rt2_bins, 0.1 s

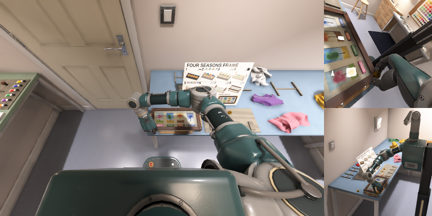R 330 62 832, 0 0 -100, -82 -57 0, 21, tips 15 29 124, 24 65 125, 6 66 125, -10 43 56, -22 42 51. Base. Head 0 62. Camera 118 0 1494, 47 0 -88, 0 -100 0

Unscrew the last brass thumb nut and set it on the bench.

0 128 127 128 128 128 87 191 128 128 128 128 128 128 128 128 128 128 128 128 128 128 128 128 128 128 128 128
